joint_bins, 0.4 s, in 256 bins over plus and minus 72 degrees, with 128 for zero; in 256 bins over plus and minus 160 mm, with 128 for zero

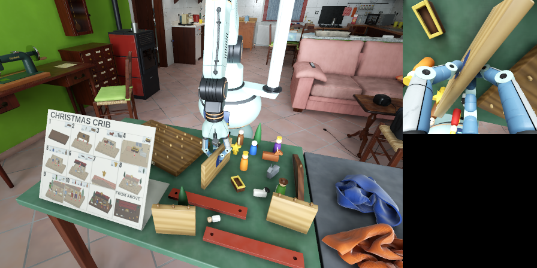R joints -20 33 124 7 17 103, 366 156 86, -1 7 -100, 0 -100 -7, 10, tips 0 -20 147, 5 7 145, -8 7 144. Torso joints 311. Base. Camera 899 433 559, -71 -45 -54, -54 84 0

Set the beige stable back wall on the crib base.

128 124 129 127 131 127 0 128 129 127 130 127 128 126 127 129 128 128 128 128
